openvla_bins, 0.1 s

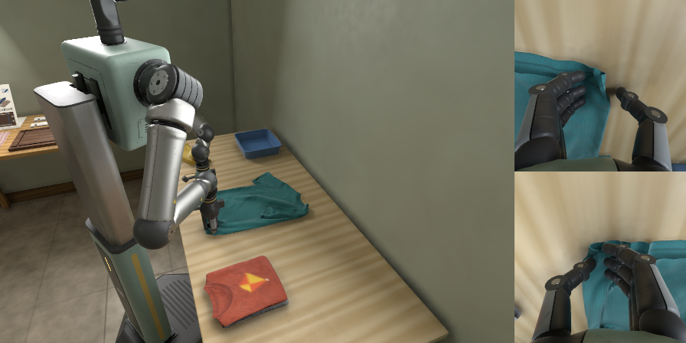R -184 229 1206, 0 82 57, -35 -54 77, 10, tips 0 -15 145, 23 13 146, 0 13 146, -23 13 146. L -237 109 1383, 1 82 57, -34 -53 78, 45, tips 0 33 145, 23 -31 147, 0 -30 146, -23 -30 147. Base. Camera 897, 0 -82 -57

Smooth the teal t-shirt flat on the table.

128 128 128 128 128 128 23 128 128 128 128 129 129 128 128 128 128 129 129 128 128 128 128 128 128 94 128 128 128 128 128 128 128 127 128 128 128 128 128 128 128
